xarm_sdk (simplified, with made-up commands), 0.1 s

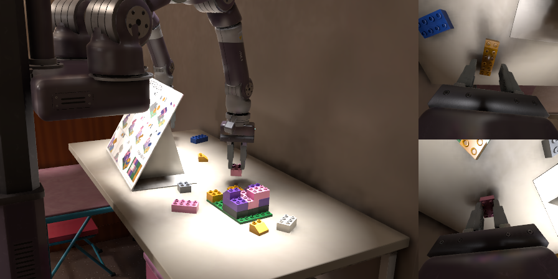R 450 -32 58, 1 0 -100, -81 59 0, 25. L 448 484 60, 1 0 -100, -98 20 -1, 51. Base. Camera -232 -1086 481, 47 84 -27, 88 -48 2
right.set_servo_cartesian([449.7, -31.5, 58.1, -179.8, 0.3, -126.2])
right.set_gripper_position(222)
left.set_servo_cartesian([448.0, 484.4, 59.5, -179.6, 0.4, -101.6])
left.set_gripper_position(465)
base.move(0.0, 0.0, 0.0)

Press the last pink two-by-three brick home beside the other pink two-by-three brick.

right.set_servo_cartesian([431.3, -63.5, 79.3, -179.8, 0.2, -134.2])
right.set_gripper_position(2)
left.set_servo_cartesian([447.9, 484.1, 59.7, -179.6, 0.4, -101.6])
base.move(0.2, 0.0, 0.0)
